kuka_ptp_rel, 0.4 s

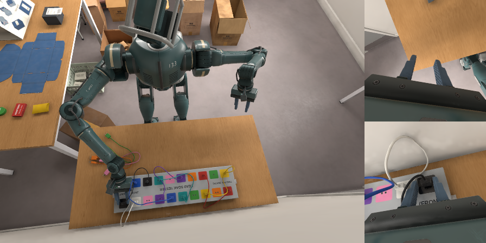R joints 91 36 -114 77 -133 39 72, 688 -232 71, 73 0 -68, 0 -100 1, 35. L joints 133 98 -101 136 -90 105 1, 315 397 256, 34 12 -93, -52 -80 -30, 42. Torso joints 308. Base. Camera 711 19 1045, -40 8 -91, 10 99 4

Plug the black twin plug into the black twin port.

R: PTP_REL {A1 1.76, A2 1.57, A3 -1.03, A4 3.55, A5 -0.65, A6 1.14, A7 1.63}
L: PTP_REL {A1 -0.10, A2 0.11, A3 -0.11, A4 0.12, A5 -0.16, A6 -0.14, A7 0.00}
SET_torso({t1 1.2})
